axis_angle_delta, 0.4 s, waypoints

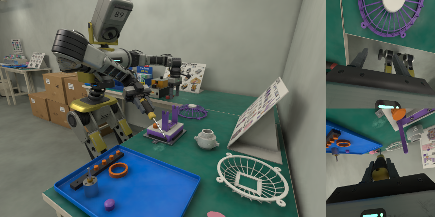R 454 -177 152, 80 -35 -49, 40 92 1, 33. L 357 265 98, 0 0 -100, -1 -100 0, 70. Base. Camera 819 -695 375, -47 82 -33, 86 50 3

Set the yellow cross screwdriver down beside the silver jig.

right position: -1.6 -2.2 -6.2; rotation: -0.17 -0.73 0.66 25.8; gripper: 0.0
left position: 0.0 0.0 0.0
base: 0.0 0.0 0.0
